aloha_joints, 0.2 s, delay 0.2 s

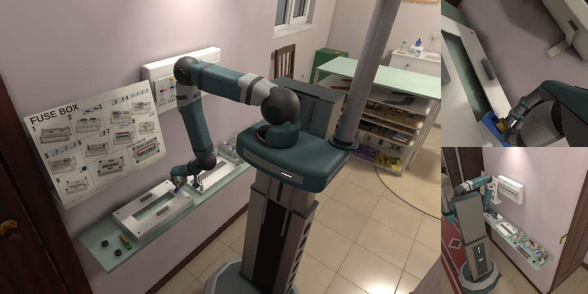R joints 80 77 122 -67 -16, 125 -399 85, -12 -23 -97, 39 -91 17, 5, tips 15 37 124, 22 57 125, 4 58 125. Torso joints 888. Base. Camera 737 362 936, -63 -54 -56, -66 75 3
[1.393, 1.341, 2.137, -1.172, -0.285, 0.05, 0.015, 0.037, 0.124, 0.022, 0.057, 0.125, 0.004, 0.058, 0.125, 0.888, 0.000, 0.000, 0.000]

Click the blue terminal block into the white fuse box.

[1.484, 1.326, 2.122, -1.133, -0.278, 0.00, 0.016, 0.051, 0.120, 0.020, 0.049, 0.122, 0.004, 0.054, 0.123, 0.888, 0.000, 0.000, 0.000]
